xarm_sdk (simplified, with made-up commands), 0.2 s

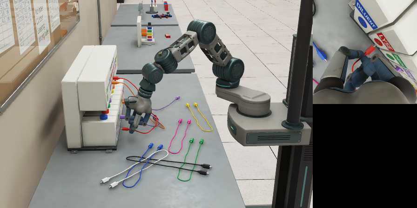R 612 101 45, 35 2 -94, 4 -100 0, 0, tips 0 -17 155, -23 0 94, 0 -4 147, 15 0 122. Base. Camera 565 1698 789, -3 -93 -37, -100 4 -1
arm.set_servo_cartesian([612.0, 101.0, 45.3, -179.8, -20.4, 2.0])
arm.set_gripper_position(0)
arm.move_thumb(0.0, -17.3, 155.1)
arm.move_index(-23.0, 0.0, 94.4)
arm.move_middle(0.0, -3.6, 147.5)
arm.move_ring(14.9, 0.0, 121.7)
base.move(0.0, 0.0, 0.0)

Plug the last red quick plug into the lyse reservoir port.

arm.set_servo_cartesian([616.3, 100.4, 47.1, -179.7, -18.9, 2.5])
arm.move_thumb(0.0, -6.9, 149.7)
arm.move_index(-23.7, 0.0, 98.1)
arm.move_middle(0.0, -8.5, 144.7)
arm.move_ring(21.5, 0.0, 110.9)
